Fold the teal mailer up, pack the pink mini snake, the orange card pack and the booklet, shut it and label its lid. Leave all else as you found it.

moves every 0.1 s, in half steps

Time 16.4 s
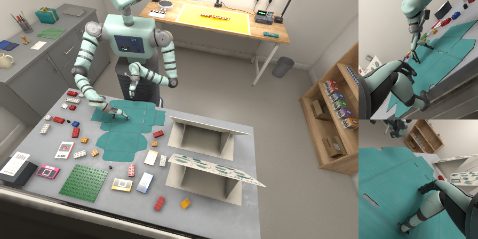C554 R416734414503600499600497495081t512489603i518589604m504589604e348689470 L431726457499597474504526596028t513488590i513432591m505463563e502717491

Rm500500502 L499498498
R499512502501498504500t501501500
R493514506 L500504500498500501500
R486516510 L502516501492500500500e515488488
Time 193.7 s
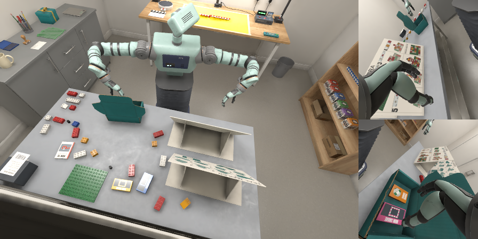C554 R415699431494599488590500457071t513497604i517581605m503581605e371669511 L595698427505599487592501538060t513497605i517424605m504424605e641673505

B494470500
B492457499
B490450499
B490449499
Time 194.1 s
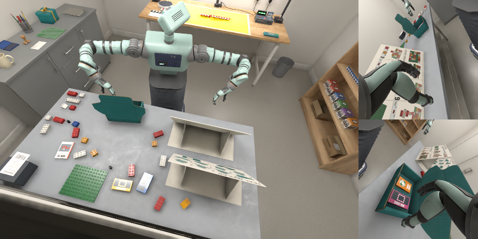C554 R397699435494599488590500457071t513497604i517581605m503581605e353670516 L577698431505599487592500538060t513497605i517424605m504424605e624672508

B491454499
B493464500
B496478500
B500490500
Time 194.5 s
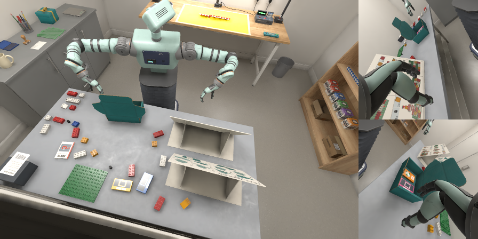C554 R380699439495599487590499457071t513497604i517581605m503581605e337669519 L560698435506599487592500538060t513497605i517424605m504424605e608673512

B505490503
B512479506
B519466509
B524456512
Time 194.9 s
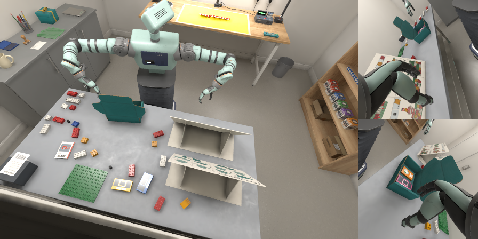C554 R376698433493599487591501459071t513497604i517581605m503581605e329669512 L556699432504599487592501540060t513497605i517424605m504424605e599672509

B527451513
B527451513
B525455513
B521463511
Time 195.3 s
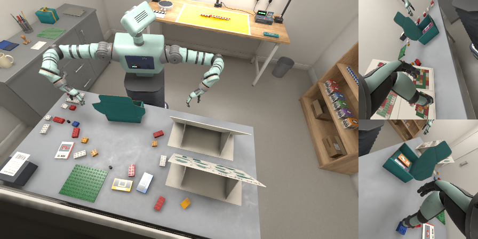C554 R356699417495599487593500462071t513497604i517581605m503581605e309669495 L535698423506599487590500543060t513497605i517424605m504424605e579673503

B515474507
B508487504
hold
hold
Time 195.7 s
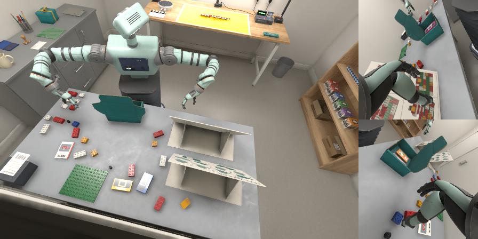C554 R351699411495599487593500464071t513497604i517581605m503581605e302669488 L530698420506599487589500545060t513497605i517424605m504424605e572673501

hold
hold
hold
hold
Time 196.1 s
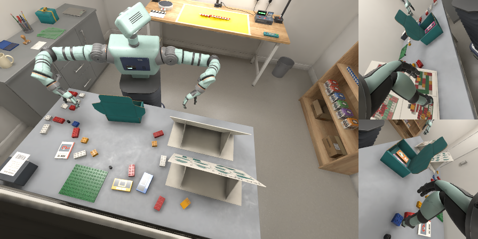C554 R352699411495599487593500464071t513497604i517581605m503581605e302669488 L531698420506599487589500545060t513497605i517424605m504424605e572673501

hold
hold
R497504466492494502500t499498500i500502500m500503500
R491514426485488504500t500493499i500505500m500508500e511506446
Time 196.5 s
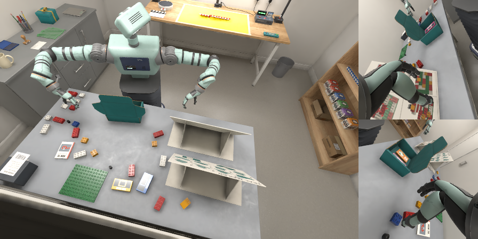C554 R351699408495599485594500466072t513497604i517582605m503582605e303668486 L531698420506599487589500545060t513497605i517424605m504424605e572673501

R487518412480486503500t500493499i500505500m500508500
R489518412478484504500i500505499
R492516415479484506500
R492514415481486505500t500499500
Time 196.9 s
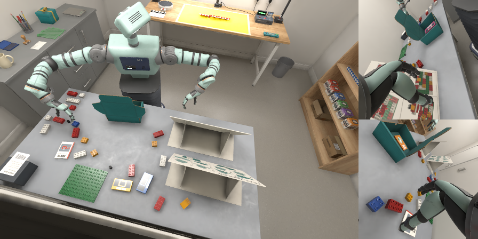C554 R349704388495595470597498477081t513490603i517588604m503589605e307677471 L531698420506599487589500545060t513497605i517424605m504424605e572672501

R492516413480486503500
R492518413478486504500
R490518414479486506500
R490518416479486506500
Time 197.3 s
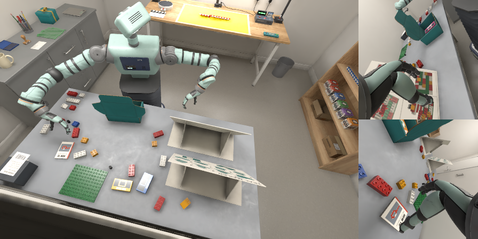C554 R347708368497590457599498488081t513489603i517589604m503589605e316686456 L531698420506599487589500545060t513497605i517424605m504424605e572672501

R492520423481488505500
R494524439485490504500
R496526468490494503500
R497526490
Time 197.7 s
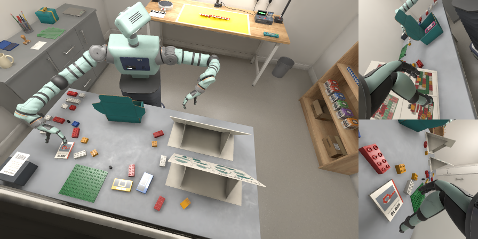C554 R346714354499585448600499497081t513489603i517589604m503589605e325690447 L531698420506599487589500545060t513497605i517424605m504424605e572672501

R500514500
hold
hold
R502524501
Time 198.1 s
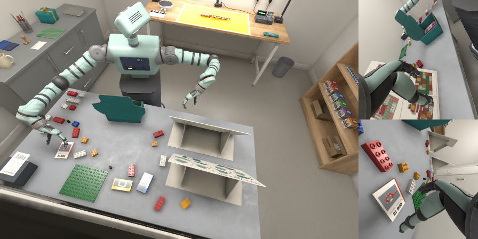C554 R346716354498585447600500496081t513489603i517589604m503589605e325691447 L531698420506599487589500545060t513497605i517424605m504424605e572672501

R504552501
R504556501500498500500
R504548501
R503540503
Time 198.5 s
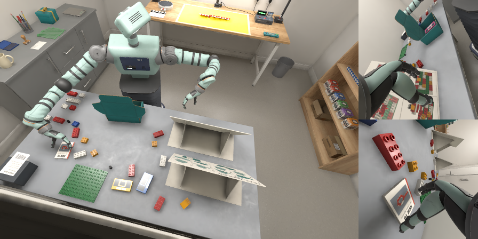C554 R347728354499585447600500497081t513489603i517589604m503589605e328696447 L531698420506599487589500545060t513497605i517424605m504424605e572672501

R501532504
R499522502
R499514502
hold
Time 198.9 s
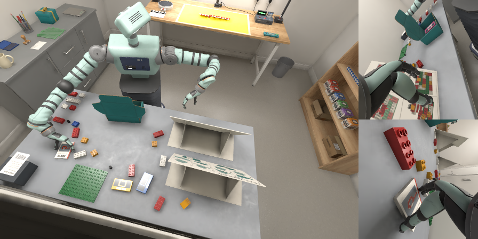C554 R347734354499585447600500497081t513489603i517589604m503589605e329699447 L531698420506599487589500545060t513497605i517424605m504424605e572672501

hold
hold
Rt500505501i500491501m501495500
R501498502
Ri500492501
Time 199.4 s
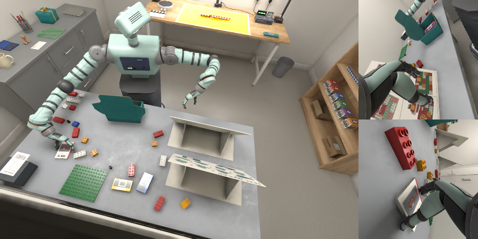C554 R347734354499585447600500497079t513493604i517583605m504586605e329699447 L531698420506599487589500545060t513497605i517424605m504424605e572672501

Rt500506501i501493501m500495500
Rt500506500i501493500m500495500
Ri501494500m500495500
Rt500499500i501499500m500495500
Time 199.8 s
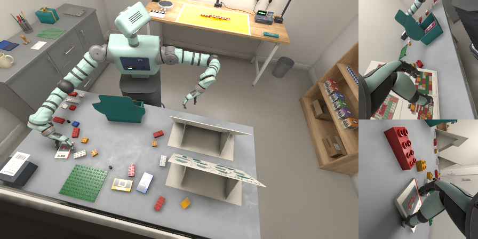C554 R347734354499585447600499497071t513497604i517580605m504580605e329699447 L531698420506599487589500545060t513497605i517424605m504424605e572672501

Rm500495500
Rm500495500
Rt500507501i501495501m500501500
Rt500512501i500492501m500501500
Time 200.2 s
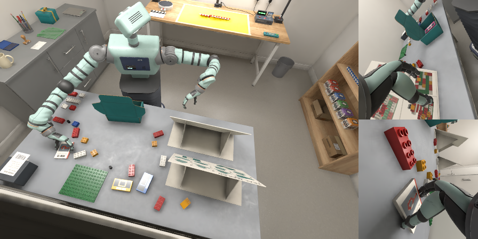C554 R347734354499585447600499497071t513495604i517580605m504577605e329699447 L531698420506599487589500545060t513497605i517424605m504424605e572672501

hold
Ri500491501m500497500
Rt500510501i500490501
Rt500511501m500496500
Rt500512501i500489501
Rt500513501i500488501
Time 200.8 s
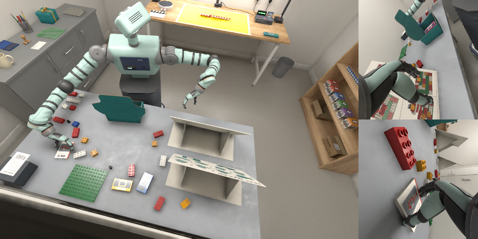C554 R347734354499585447600499497068t513498605i517580605m503577605e329699447 L531698420506599487589500545060t513497605i517424605m504424605e572672501

R499492502
R499480502
R499456502
R501430502
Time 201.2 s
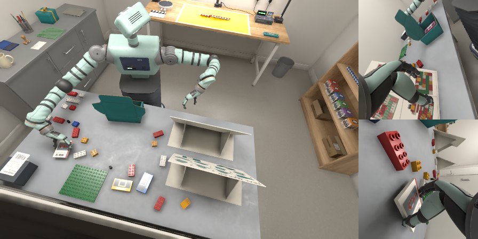C554 R347728354499585447600500497067t512498604i518580605m503576605e328697447 L531698420506599487589500545060t513497605i517424605m504424605e572672501

R501414504
R500408508500502500500
R498412525500506500500t502513501
R495426551500512500500
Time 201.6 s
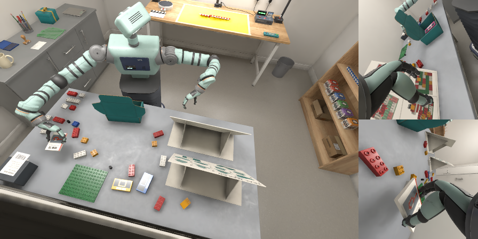C554 R346709358496585447600500494067t513498605i518580605m503576605e323689448 L531698420506599487589500545060t513497605i517424605m504424605e572672501

R493446574499516498500
R493466591499520498500
R492476597500522500500
R495480599500522500500
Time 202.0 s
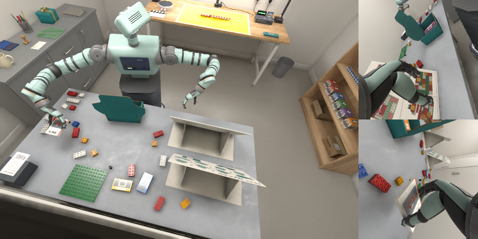C554 R344701377487584448597501478067t514498605i518580605m503576605e310684467 L531698420506599487589500545060t513497605i517424605m504424605e572672501

R495482599501522498500
R495482599501522498500
R497484575502516499500
R499492535502508499500
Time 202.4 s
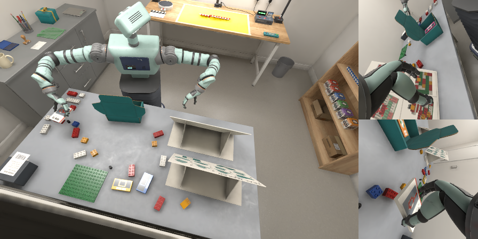C554 R344698395481584450593500464067t514498605i518580605m503576605e303677487 L531698420506599487589501545060t513497605i517424605m504424605e572672501

R498498509
R498498501500500500500
hold
R499490504 L499490504
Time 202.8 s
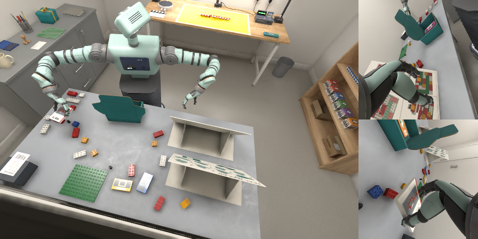C554 R343698395481585450593500464067t514498605i518580605m503576605e303677488 L531698420506599487589500545060t513497605i517424605m504424605e572672501

R500474506e499468504 L500474506498500501500e501470504
R500458506e498440507 L502456506e498444507
R500448506498500501500e500430506 L502448506e499432504
R499452504e501436502 L499452504e499436502
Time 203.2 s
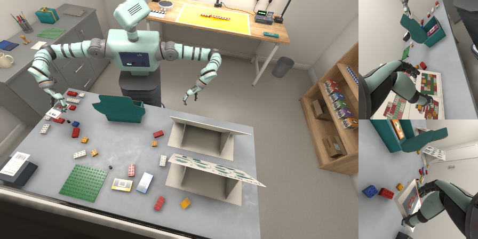C554 R343689396480584450593500464067t514498605i518580605m503576605e302667490 L531688421506599486589501545060t513497605i517424605m504424605e572662502

R500460500e502444499 L501460502e498444501
R499474498502500499500e502456499 L499474498e498458499
R499490498e501476498 L499492498502500499500e497474497
Rt500513501m501499500e501494498 Le501494496
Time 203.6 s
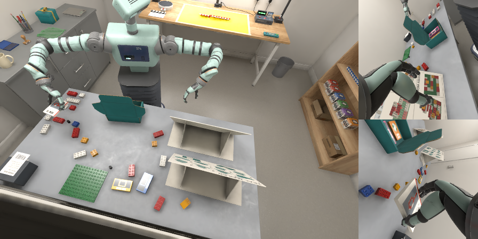C554 R343685395481585450593500464067t514498605i518580605m503576605e303657490 L531685420506599488589500545060t513497605i517424605m504424605e572652502

hold
hold
hold
R499496504 B499500499
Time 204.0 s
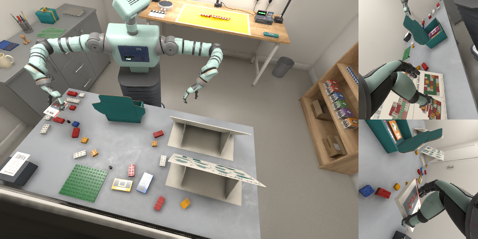C554 R343685395481585450593500464067t513498605i518580605m504576605e303657490 L531685420506599488589500545060t513497605i517424605m504424605e572652502

B491498494
B476496485
B462494477
B455494473
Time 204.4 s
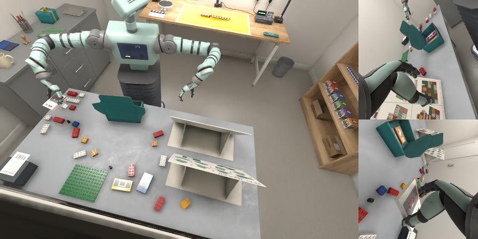C554 R335685411478585452591500459067t513498605i518580605m504576605e299657506 L523685426505599488592500540060t513497605i517424605m504424605e569652506

B457494474
B467495480
R505502486502500499500 B482497489
R505504480
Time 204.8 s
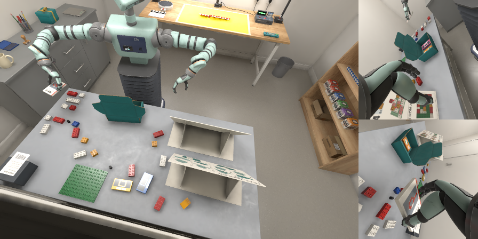C554 R326684431476584452589499454067t513498605i518580605m504576605e296657527 L515684437505599486594500535060t513497605i517424605m504424605e565652512

hold
hold
hold
hold
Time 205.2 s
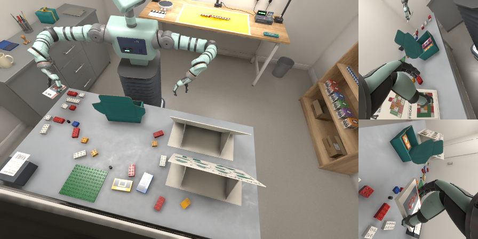C554 R327685428476585453589500455067t513498605i518580605m504576605e296657527 L516685434505599487594500535060t513497605i517424605m504424605e565652512

hold
hold
hold
hold
